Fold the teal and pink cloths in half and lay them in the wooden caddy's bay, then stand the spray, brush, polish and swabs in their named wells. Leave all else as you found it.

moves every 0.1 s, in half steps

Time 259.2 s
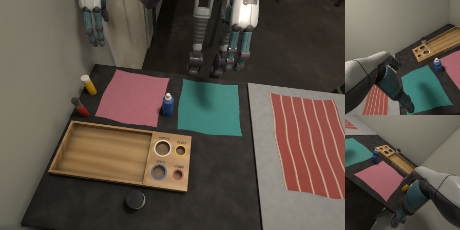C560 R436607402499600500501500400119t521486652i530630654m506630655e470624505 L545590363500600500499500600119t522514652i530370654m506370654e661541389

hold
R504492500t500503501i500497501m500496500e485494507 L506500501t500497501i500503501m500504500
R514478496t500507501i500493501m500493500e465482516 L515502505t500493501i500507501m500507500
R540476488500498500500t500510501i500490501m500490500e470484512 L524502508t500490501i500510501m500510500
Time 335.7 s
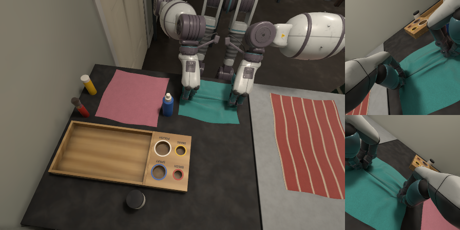C560 R522649360500600500496500400000t519549653i532555652m505562655e493632491 L566648356500600500515500599000t523441651i530425654m506442653e685579379

hold
Rt505527489i495493496
hold
Rt505524490i495495497m502491495 L501506502t501483492i500513496m500503498
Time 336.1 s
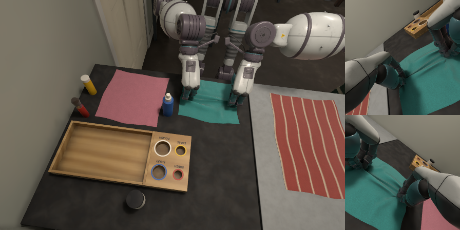C560 R522649360500600500496500400000t519551653i532558653m505562655e493632491 L566648356500600500515500599000t523441651i530425654m506442653e685579379

R498504501t503507496i497503499m501503498 L501504502t500499498i500504498m500492500
R498500504502500499500t502486500i498521502m501519500 L501500502t498522502i500491500m500481501
R498494504t502477501i501527501m500524500 L501494502t499527503i500485501m499469502
R499488503t503471502i500523501m500520500 L501486502t498532503i500485502m500476502
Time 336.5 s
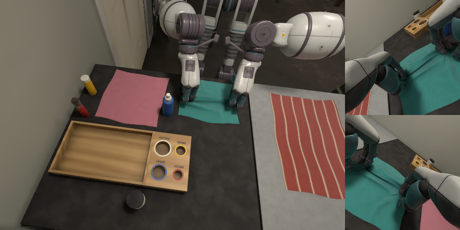C560 R521648361500600500496500400025t521536653i531580655m506583655e493632491 L566648356500600500515500599024t522461653i530415654m506418654e686579379

R501488502t501484501i499520499m500512500 L501486502t499519501i500492501m500485501
R502492503t500494500i499508500m500505500 L501492502t499509500m500496500
R499496503i499502500 Lm500499500
R499500503
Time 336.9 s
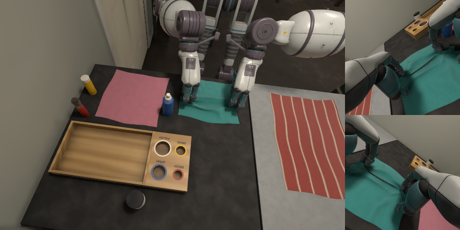C560 R521646361500600500496500400045t522525653i530592654m505590654e493632491 L566646357500600500515500599043t521474653i530410655m506410654e686578378

R499502503t500501500i500498500
R500504504 L498502501
R500504504 L499504503
R502506503 L499506503
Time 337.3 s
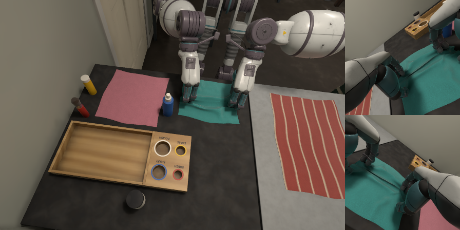C560 R521647362500600500496500400043t522526653i530590654m505590654e493632491 L566646357500600500515500599044t521474653i530410655m506410654e686578378

R501504502
L500502500
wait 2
R499496498t500497500i500503500m500503500 L502496499t500503500i500497500m500496500
R500488496503500501500t500493500i500507500m500507500 L500490496503500501500t500506500i500494500m500492500
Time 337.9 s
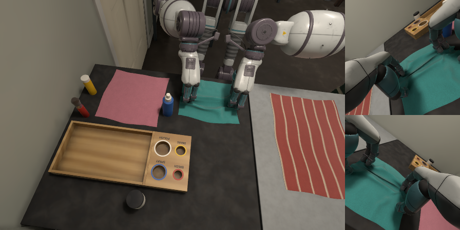C560 R521647362500600500496500400043t522526653i530590654m505590654e493632491 L566646357500600500515500599044t521474653i530410655m506410654e686578379

R498482489504500500500t500490500i500510500m500509500 L500482488504500500500t500509500i500491500m500489500
R499482484504500500500t500489500i500511500m500511500 L497480481506500498500t500511500i500490500m500490500
R498486478507500500500t500489500i500511500m500511500 L498486475507500500500t500512500i500489500m500490500e496480483
R498494475509500499500t500489500i500510500m500510500 L496494472509500499500t500511500i500489500m500491500e495482484
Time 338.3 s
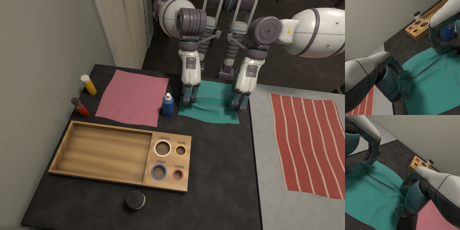C560 R521644359500600504496504400069t521514653i530603655m505603654e493632485 L566643354500600504515496599069t521487653i530397655m506397654e686575376

R497498473509500499500 L498500471509500499500i500493500e495486489
R498504478507500500500 L497502473507500500500
R499510487506500501500 L499510484504500500500
R500516496 L500516493
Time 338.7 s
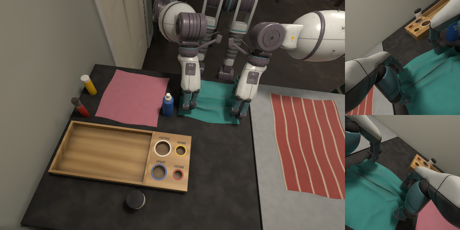C560 R521644355500600509496509401083t521506653i530610654m505609654e493632477 L566643348501600509515491598082t521493653i530391655m506391654e685574375

R499518498 L500520500
R500520500 L501520502
R500516500 L500518500
R500514500 L500514500
